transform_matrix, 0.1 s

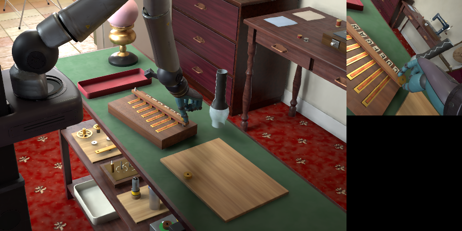R 546 4 83, 0 0 -100, 93 36 0, 0, tips 1 35 124, 29 57 125, 6 44 73, -10 41 65, -21 40 59. Base. Camera -311 -1161 940, 49 71 -51, 83 -56 2
matrix: -0.357 0.934 0.002 0.546 0.934 0.357 -0.005 0.004 -0.005 0.000 -1.000 0.083; gripper: 0.000; thumb: 0.001 0.035 0.124; index: 0.029 0.057 0.125; middle: 0.006 0.044 0.073; ring: -0.010 0.041 0.065; little: -0.021 0.040 0.059
base: 0.000 0.000 0.000

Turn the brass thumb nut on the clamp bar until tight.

thumb: 0.010 0.042 0.124; index: 0.024 0.050 0.122
